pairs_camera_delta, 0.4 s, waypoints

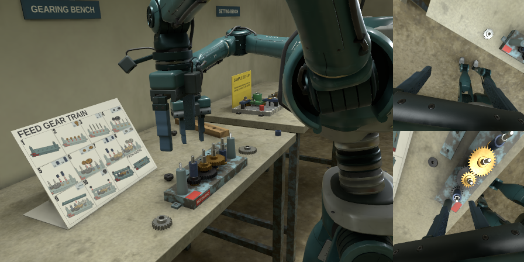R -11 21 965, 6 95 30, 96 -14 24, 43. L -33 4 605, 6 95 30, 32 -31 90, 110. Base. Camera 492, -6 -95 -30

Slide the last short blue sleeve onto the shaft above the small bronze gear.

R: position x=+98 y=-41 z=+121 rotation rx=+0.1 ry=+0.1 rz=-0.1 grip=+1 | L: position x=+0 y=+0 z=+0 | base forward=+0 left=+0 turn_left=+0.0
